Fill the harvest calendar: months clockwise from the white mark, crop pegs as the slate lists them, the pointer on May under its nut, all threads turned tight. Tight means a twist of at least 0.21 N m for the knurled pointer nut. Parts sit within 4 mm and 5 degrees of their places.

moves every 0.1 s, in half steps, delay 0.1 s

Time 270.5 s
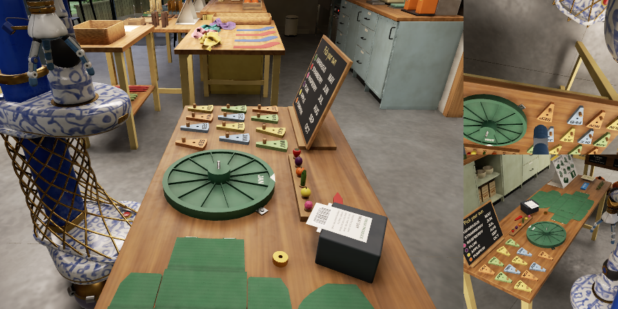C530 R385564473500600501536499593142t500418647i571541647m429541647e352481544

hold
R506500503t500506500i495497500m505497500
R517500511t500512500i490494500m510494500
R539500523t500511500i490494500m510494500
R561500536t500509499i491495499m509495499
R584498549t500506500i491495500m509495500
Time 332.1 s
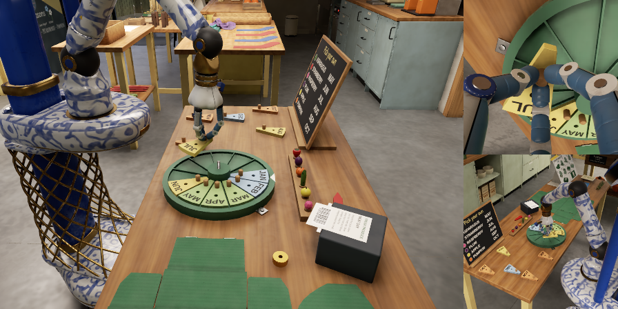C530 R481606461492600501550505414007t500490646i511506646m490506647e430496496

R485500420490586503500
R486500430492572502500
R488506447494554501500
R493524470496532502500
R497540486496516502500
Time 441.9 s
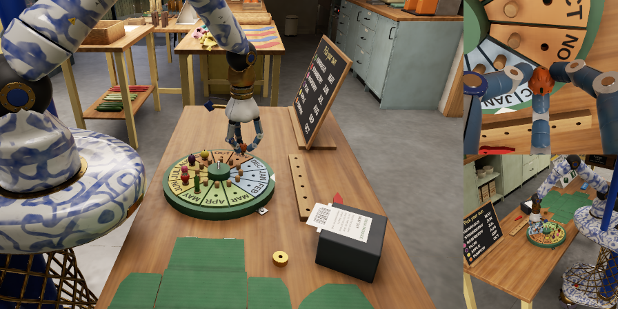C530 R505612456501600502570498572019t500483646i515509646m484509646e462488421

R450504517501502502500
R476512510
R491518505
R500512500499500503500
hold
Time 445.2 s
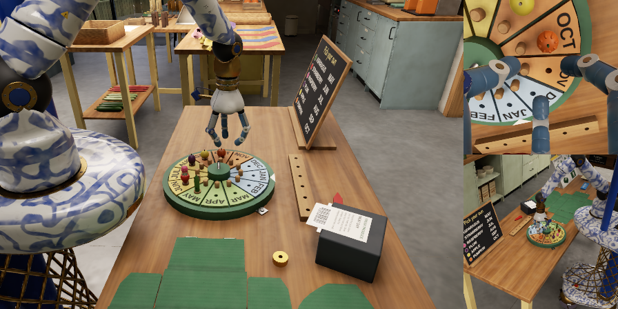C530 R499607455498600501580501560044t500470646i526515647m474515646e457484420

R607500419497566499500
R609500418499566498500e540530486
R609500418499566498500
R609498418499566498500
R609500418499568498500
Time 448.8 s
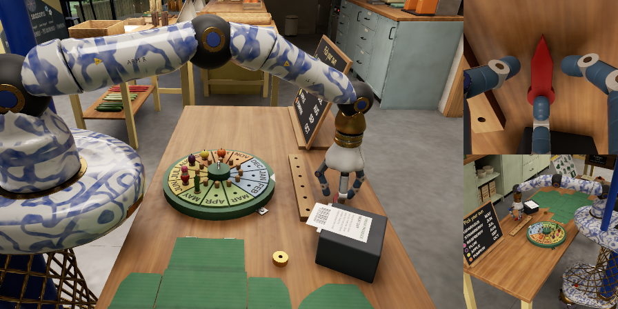C530 R566626416501600499573499432045t500470646i526515647m474516646e491532408

R496506513
R497504511m501497501
R498502505
R499498503m501496500
R498488501m501495500
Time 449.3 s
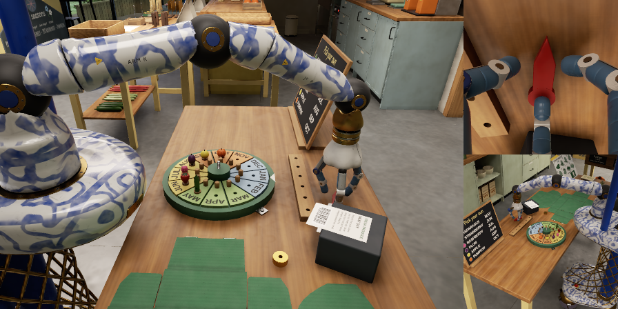C530 R565625419501600499573499432045t500470646i526515647m473517647e490532409

R500478500
R499482498m500500499
Rm500502499
hold
hold
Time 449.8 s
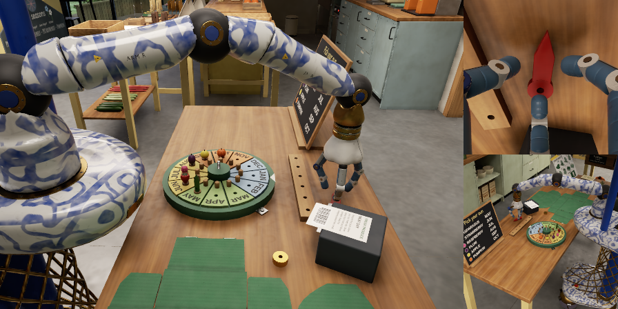C530 R565622419500600500573500432044t500470646i526515647m474514646e490529409

R497488490
R496478479
R492480468
R490490464500502500500
R494504476
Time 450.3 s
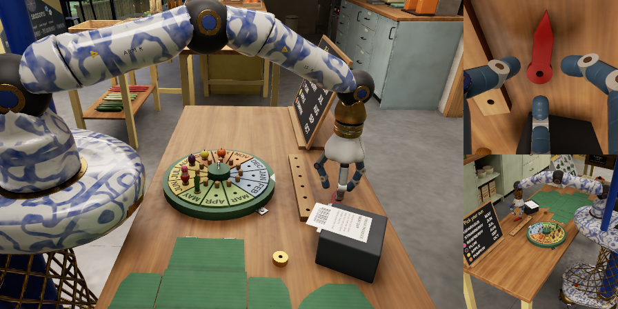C530 R564619414501600500573500432044t500470646i526515647m474515646e489525408

R497512490
R499512498
hold
hold
hold
R499512498500508500500
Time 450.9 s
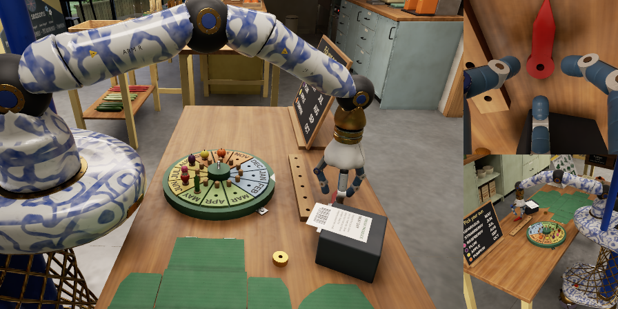C530 R563621411500600500573500431044t500470646i526515647m474515646e489524406

R499526498501514502500
R499530498500512500500
R499526498500506500500t500502500i497499500m502499500
R498516501t500504500i495497500m504498500
R500510500t500504500
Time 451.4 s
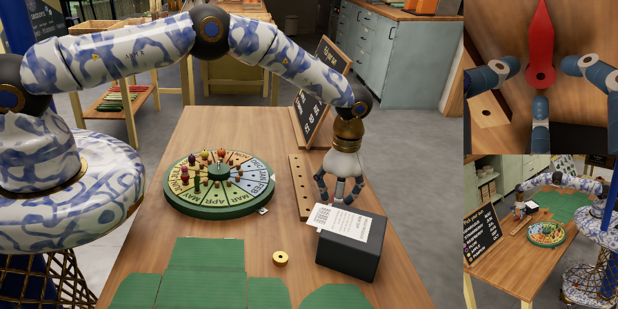C530 R563626411500600500567500426043t500470646i526515647m474515646e490528406

Rt500504500i495497499m504498500
Rt500504500i495497500m504498500
Rt500504500m504498500
Rt500504500i496498500m504498500
Rt500501499i498499499m501499499
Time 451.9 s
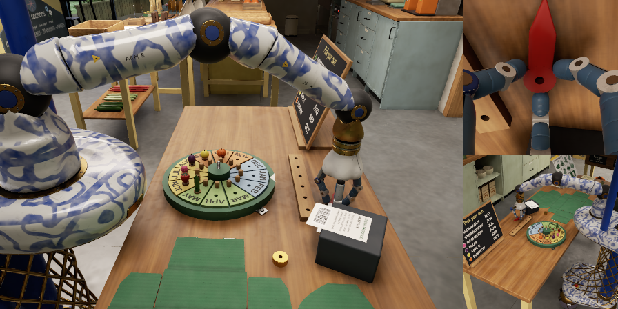C530 R563628411500600500567500426030t500476647i519511647m480512647e490529406

Rt500501499i497499499m502499499
hold
Ri498499499
R499498498
R499486498
R498468501
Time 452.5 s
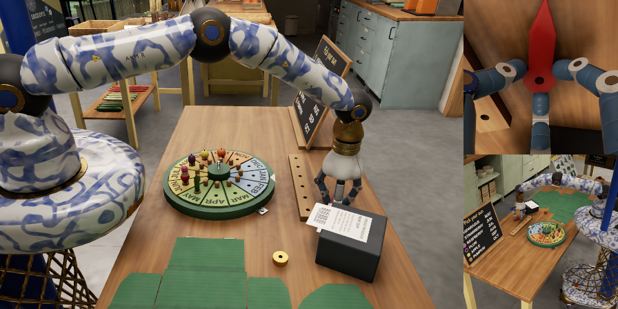C530 R563627411500600500567500426029t500477646i519510647m480512646e490529406

R495440503500496500500
R490418503500488500500
R477414508500472500500
R462426513498454501500
R445450520498436501500
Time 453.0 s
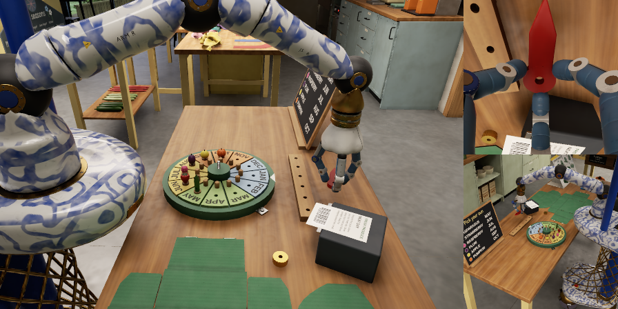C530 R560610412501600501577500437029t500477646i519510646m480512646e486515407

R433474524499422503500e461434507
R426490527499412503500
R424498528498410501500
R424500526498410501500
R424500528499410503500
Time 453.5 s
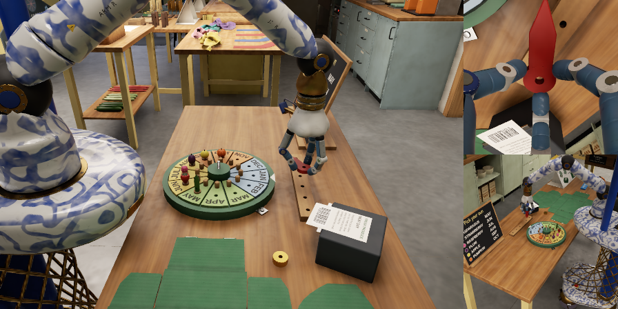C530 R541605419501600500600499508029t500477646i519510646m480512646e476497407

R424500528499410503500
R424498528499410503500
R423498529499410503500
R423500529499410503500
R424500526500410500500
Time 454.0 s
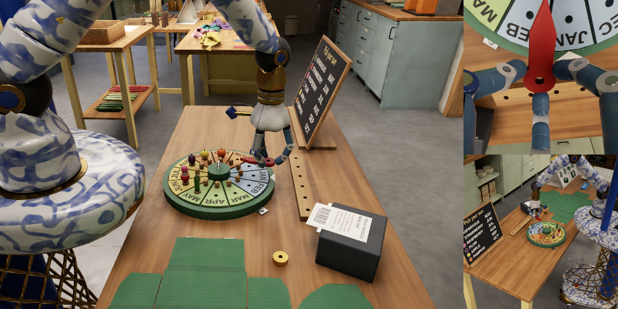C530 R520605427500600500560500580029t500477646i519510646m480512646e467486404

R425500526500410500500
R424498528499410503500
R424500528499412503500
R430500525500420500500
R440500523500430500500
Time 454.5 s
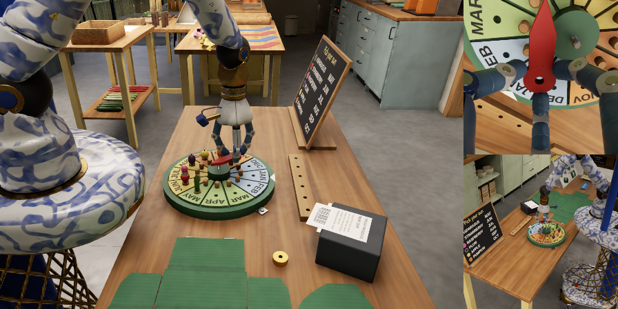C530 R500605434500600500480500598029t500477646i519510646m480512646e461479401

R455500517499448503500
R472504510499466503500
R487512505501484502500
R494518501
R499514498500500500500
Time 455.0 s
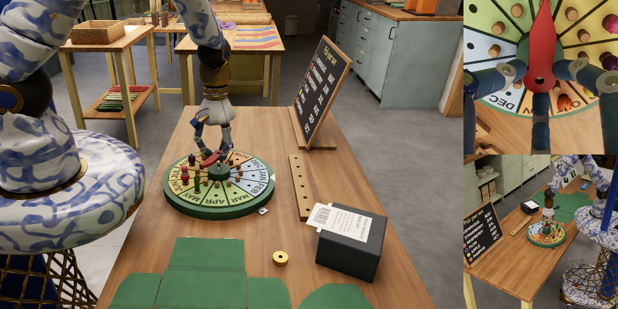C530 R491606437500600500447499585029t500477646i519510646m480512646e459478401

hold
hold
hold
R501504502
R502510504499500498500
R501514502
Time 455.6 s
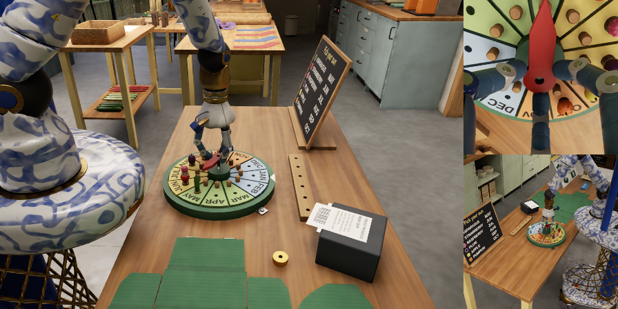C530 R491608437500600500447500585029t500477646i519510646m480512646e460479402

R500514500
R499516498
R500520500
R498522501
R500520500
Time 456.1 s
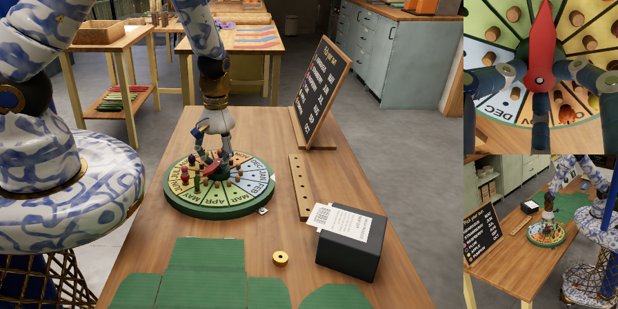C530 R491612437500600500447500585029t500477646i518510646m480512646e462481404

R500512500
hold
hold
R500500500t500501500i499500500m501499500
R500498500t500501500i500500501m500501500
Rt500499500i501501500m499501500
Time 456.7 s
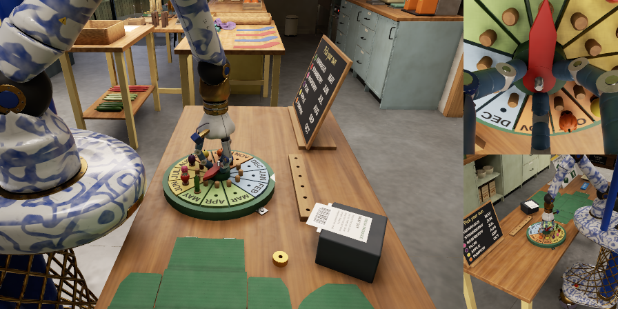C530 R491615437500600500447500585029t500476646i518510646m480512647e463483405

Rt500498500i502501500m498501500
R500498500t500497500i502501500m498501500
Rt500497500i503502500m497501500
Rt500497500i505503500m497502500
R499496498
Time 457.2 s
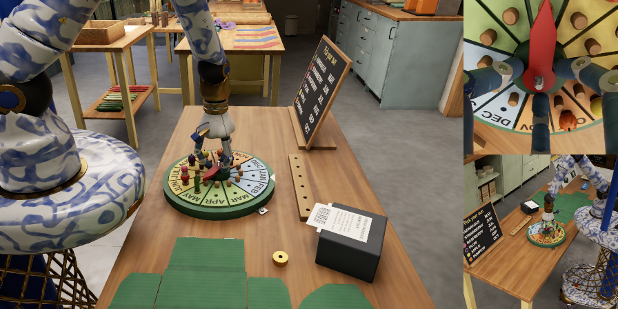C530 R491615437501600500447500585036t500473647i521512646m477513647e463483405

R499482498
R499466498
R503458494
R508460485
R520476460e489484474
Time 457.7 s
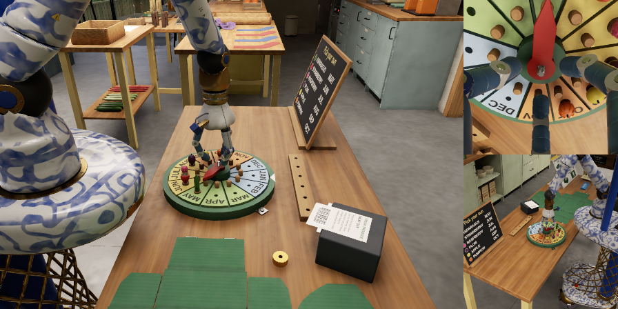C530 R491608436501600500447500585041t500471647i525514647m475515647e460479402

R532492436500498500500
R545498409500496500500
R554500388
R559500376500498500500
R559500376498496501500
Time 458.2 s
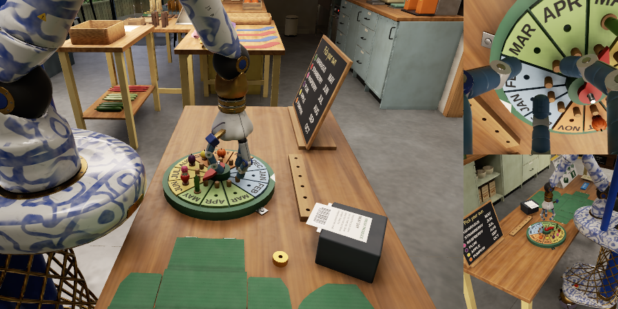C530 R502606414500600501446500584041t500471647i525514647m475515647e461477390

R559500375
R559502376499498498500
R558512377499496498500
R553528386
R543550410498498501500
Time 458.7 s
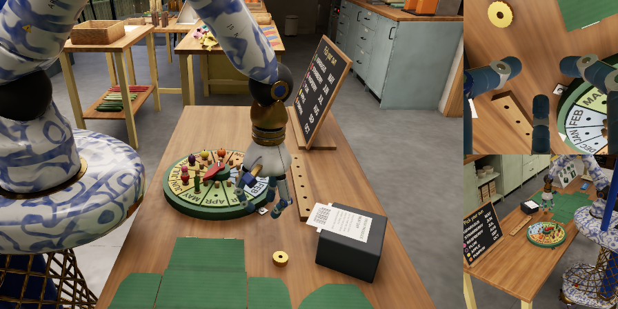C530 R518607381500600501443499582041t500471647i525514647m475515647e466482371

R532562436
R517556464
R506538486
R501518497
hold
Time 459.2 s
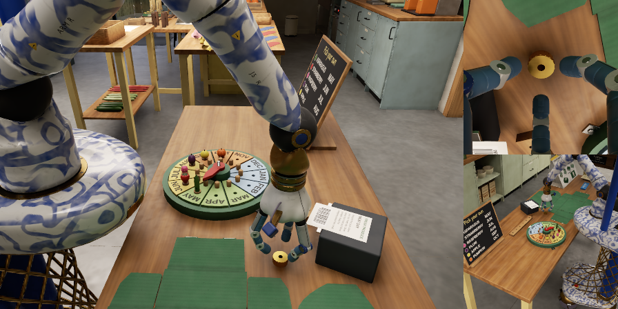C530 R524620369499600500442499582041t500471647i525514647m475515647e474494361

hold
hold
R499512503
R497526504t500503500i498499500m502498500
R499528503t500505500i496498500m504497500
R499522503t500505500i496498500
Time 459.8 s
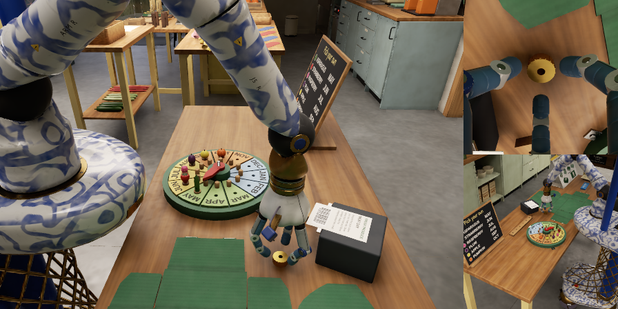C530 R524623369500600500442500582040t500472647i525514646m476514647e476495362

R500516500t500505500i496498500m504498500
R500510500t500505500i496498500m504498500
R500504500t500505500i496498500m504498500
Rt500499500i496498500m505497500
Rt500502499i499499499m502499499
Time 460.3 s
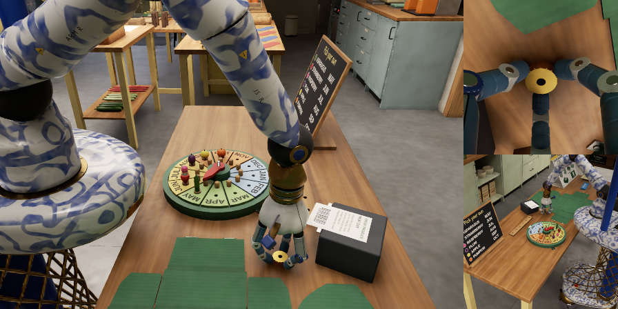C530 R524627369500600500442500582027t500479647i519511647m481511647e477498362

Rt500508497i492495496m508495496
Rt500514494i485492492m515492491
Rt500516493i481489490m519489489
R500496500
R499484503500498500500
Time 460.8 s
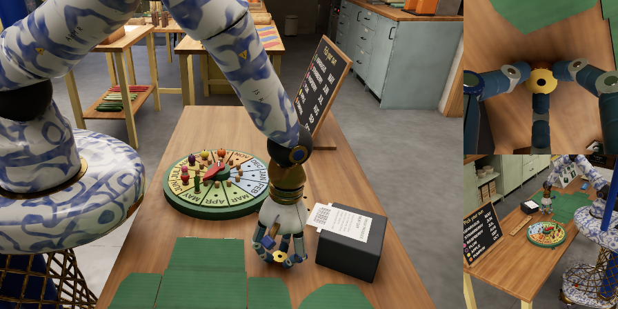C530 R524627369500600500442500582023t500481646i517510646m483510646e477498362

R496468509500494500500
R486442525500482500500
R477422546500468500500
R466418572500450500500
R455426596500436500500
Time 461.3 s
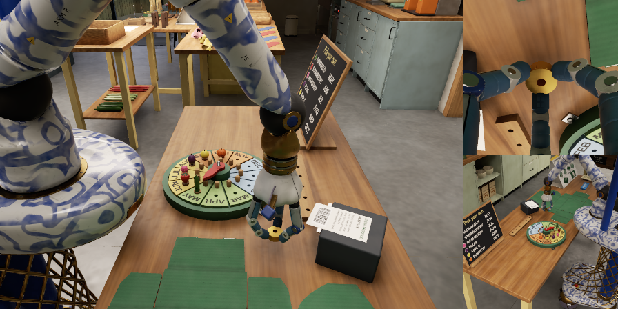C530 R520613377501600500429500570023t500481646i517510646m483510646e471489364

R449452610501426502500
R445478615499422503500e483478541
R444492617501418502500e494486544
R442498618501418502500e502494542
R442498618501420502500
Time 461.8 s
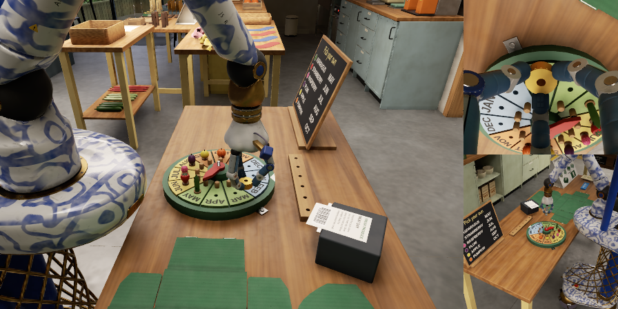C530 R506605406501600500400501507023t500481646i517510646m483510646e463480374

R445500615500422500500
R450500603500428500500
R457500590501438502500
R469500566503456501500
R479504542503472501500
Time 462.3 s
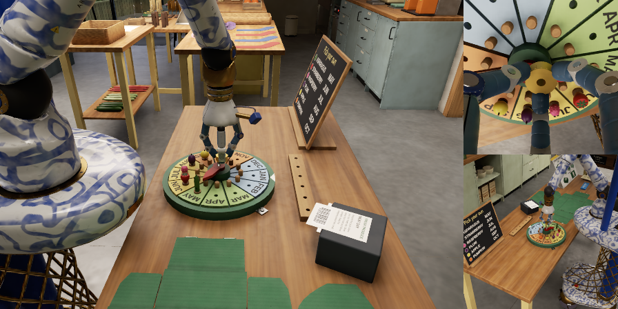C530 R493605434500600499417500444023t500481646i517510646m483510646e466481386

R488512520500486500500
R497518506500496500500
hold
hold
R499500498
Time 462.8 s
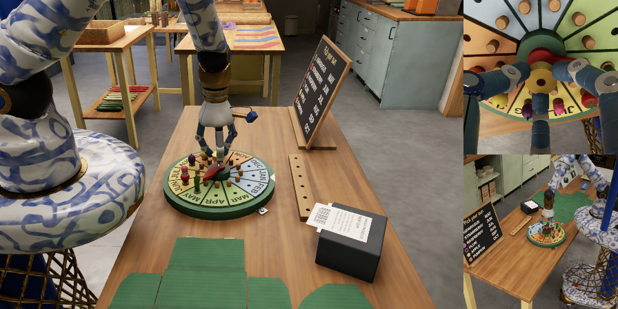C530 R491607437500600500423500437023t500481646i517510646m483510646e468484389

hold
hold
hold
R502504499i483488490m518490490
R504508498
R502510499
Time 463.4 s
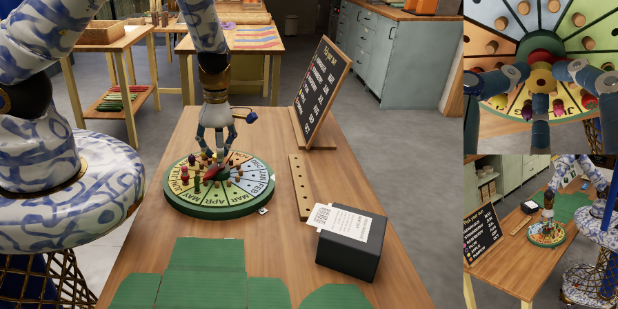C530 R491608437500600500422500437023t500481646i517510646m483510646e469484389

R500508500
R500510500
R500512500
R500508500
hold
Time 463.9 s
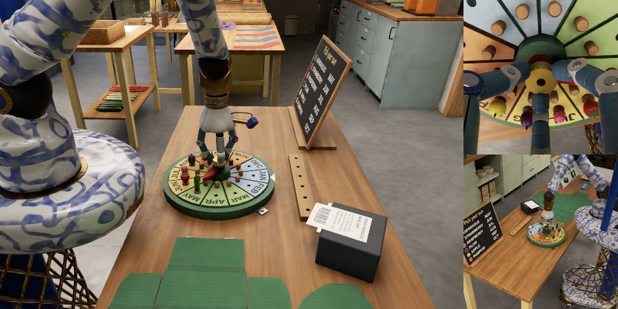C530 R492611437500600500422500437023t500481646i517510646m483510646e470486390

hold
R500500500500530500500
R500498500501562502500
R500498500501586502500
R502500499500602500500
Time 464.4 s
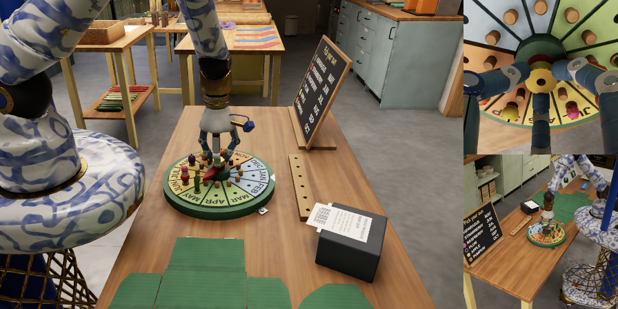C530 R492611437500600500407500463023t500481646i518509646m483510646e469485392

R500500500500608500500
R500498500500610500500
R502500499500610500500
R502500499500610500500t500515493i482490490m517488490
R500498500501610502500
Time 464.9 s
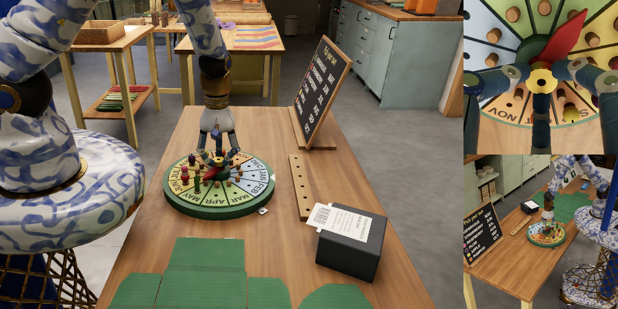C530 R492611437500600500420500560023t500481646i518509646m483511646e464482400

R500500500501610502500e476492533
R500500500500610500500
R500498500500610500500
R501498497500610500500
R501500497500608500500
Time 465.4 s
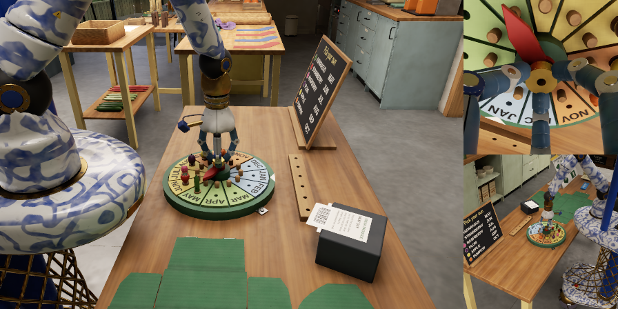C530 R492611437500600500511500599023t500481646i518510646m483510646e458480408

R500500500502610499500
R500498500502610499500
R500498500500610500500
R502500499500610500500
R502500499502610499500
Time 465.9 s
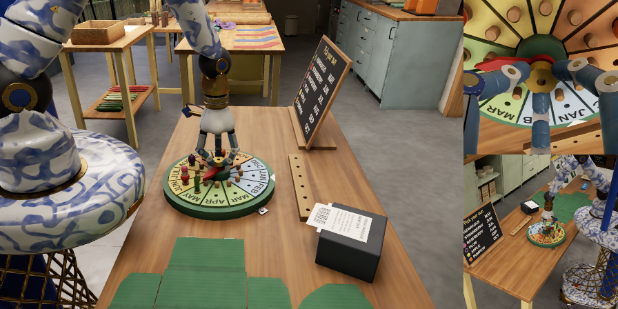C530 R491611437500600500591500541023t500481646i518510646m483510646e453480416

R501498497502610499500
R500498500500610500500
R500500500500610500500
R500498500500610500500e476508535
R501498497500608500500
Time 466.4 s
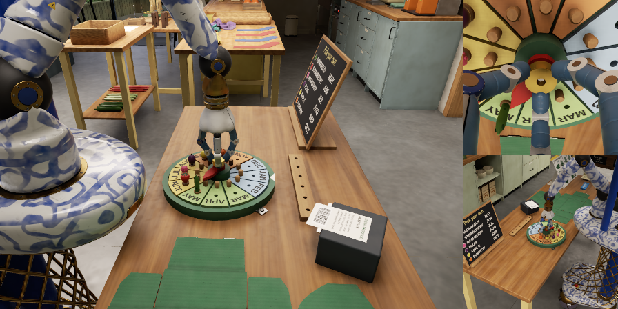C530 R491611437500600500582500443023t500481646i518509646m483510646e448481424

R501500497500608500500
R502498499501610497500i482491490m516489491
R499498498499610498500
R499500498500610500500
R501500497500610500500
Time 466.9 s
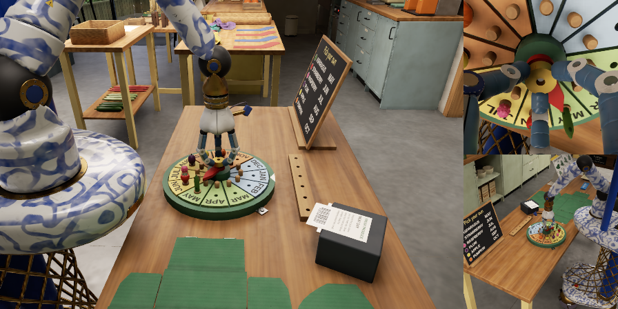C530 R491612437500600500493500400023t500480646i517510646m482509646e443484432

R501498497500610500500e475520538
R499498498500610500500
R499500498500608500500
R499498498500594500500
R499498498499574498500i484489491m518490490
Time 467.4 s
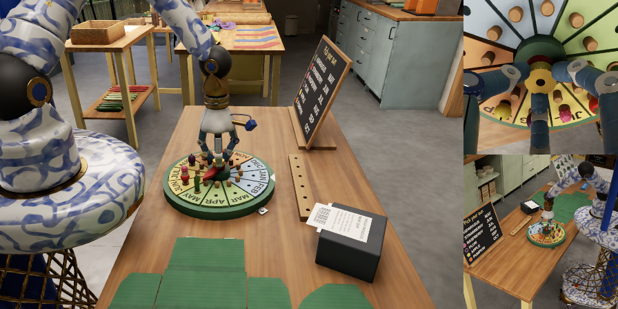C530 R492612437500600501412500453023t500481646i517510646m482509646e437489441

R499498498500542500500
R501498497500514500500
hold
hold
Rt500508497i491495496m509495496
R499500498500494500500t500501500i499500500m501500500
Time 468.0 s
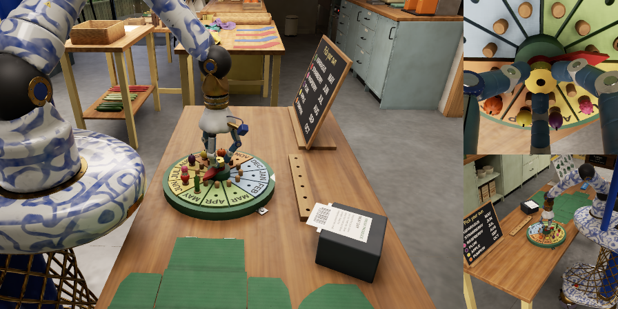C530 R492612437500600501402500478023t500481646i517510646m482510646e435491444

R499500498500492500500t500499500i501500500m499500500
R499500498500492500500t500498500i502500500m499501500
R500500500498492501500t500498499i502500499m499501499
R500500500498488501500t500498500i502501500m499501500
R500500500500464500500t500495500i505503500m496503500
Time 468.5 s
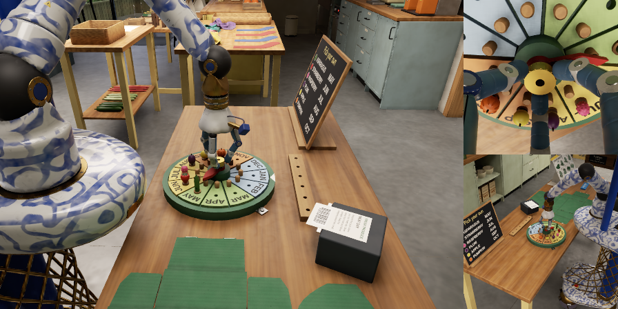C530 R492612437500600500404500473028t500478647i519511646m480511647e435491444

R500500500500436500500t500495500
R500498500500410500500e515484476
R500498500500392500500
R500498500500386500500
R502500499500384500500
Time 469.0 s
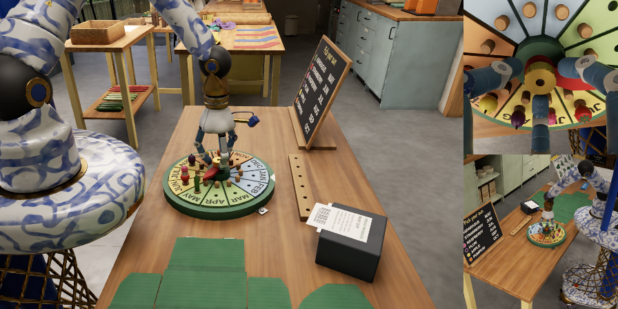C530 R491612437500600500440500420039t500472646i524513646m476514647e438487439

R500500500500384500500
R500498500500384500500
R500498500500384500500
R500500500500384500500
R500500500500384500500
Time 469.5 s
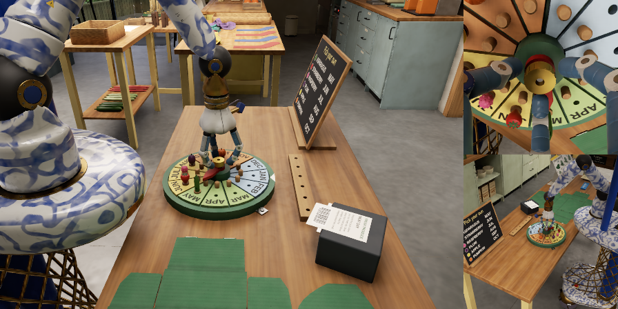C530 R492611437500600500544500410039t500472646i524514646m476514647e445483429

R500498500500384500500e517492473
R500498500499384498500
R500500500497384499500
R499500498498384501500
R502500499500384500500
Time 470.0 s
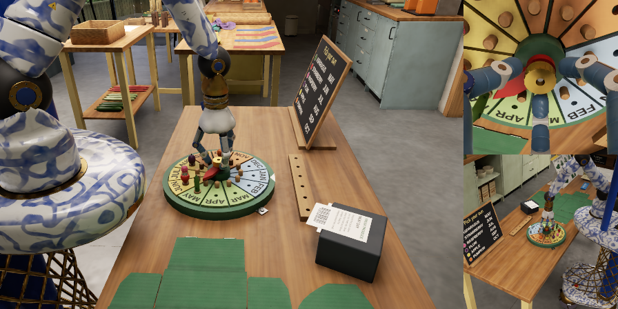C530 R491612437501600500600499497039t500472646i524514646m476514647e450480421

R500500500500384500500
R500500500498386501500
R500500500498384501500
R500500500500384500500
R499500498500384500500
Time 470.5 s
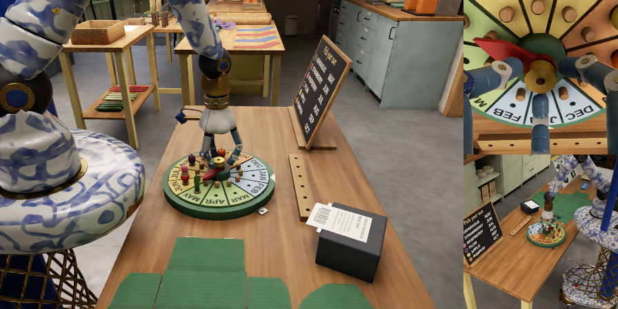C530 R492612437500600500549500587039t500472646i524514646m476514647e456480412

R499500498500384500500
R500500500499384498500
R500498500499384498500e515504476
R498498501498386501500
R500500500498386501500
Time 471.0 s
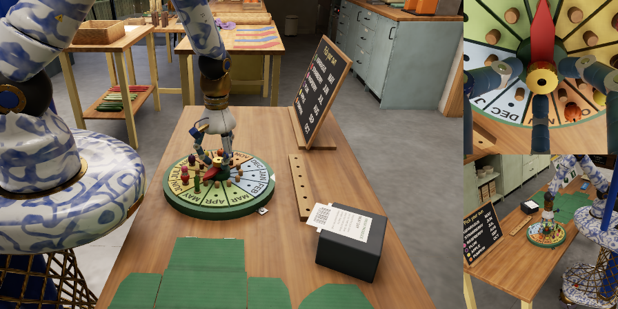C530 R492612437500600500444500583039t500472646i524514646m476514647e461481404

R500500500500384500500
R500500500500384500500t500502500i499499500m503499500
R500500500499384498500t500505500i497498501m505498500
R499500498499388498500m505497500
R499500498500402500500t500505500i496498500m505497500
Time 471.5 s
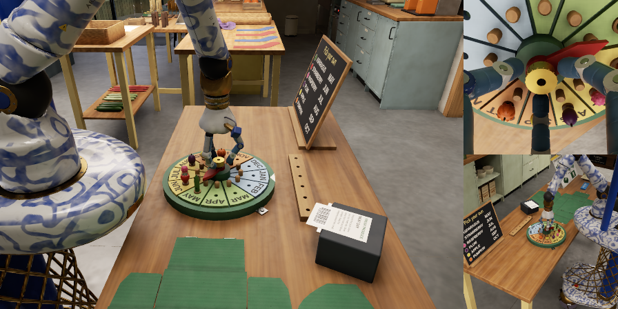C530 R492612437500600500401500490035t500474646i523513646m478513647e468484395

R499500498500422500500t500505500i495497500m505497500
R500500500502456499500t500505500i495497500m501500500
R500500500500484500500t500499500i495497500
Rt500504498i495497497m508496497
Rt500510496i489494494m515492493
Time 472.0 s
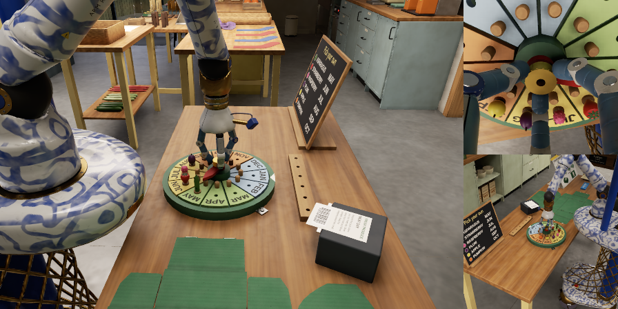C530 R492611437500600500423500436027t500479647i518510648m480511648e471486390

R500500500500506500500t500512495i487493493m516490492
R500500500502530499500i487493493
R498500501502560499500
R498498501501586502500
R500498500501602502500t500512494i485492492m516490491e477486534
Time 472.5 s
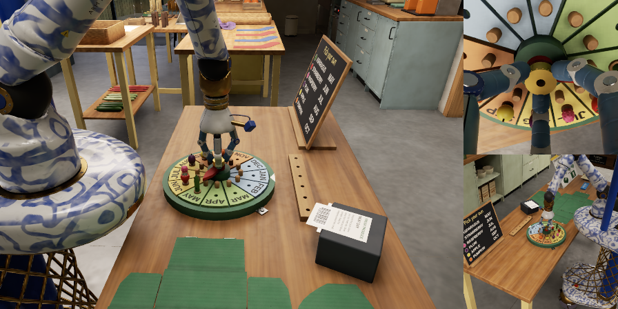C530 R492612437501600500411501455024t500480646i517510646m482510647e470485392

R500500500500610500500t500514494i483491491m517488490
R500498500500610500500t500515493i481490490m519487489
R500498500501610502500
R500498500501610502500
R500498500500612500500
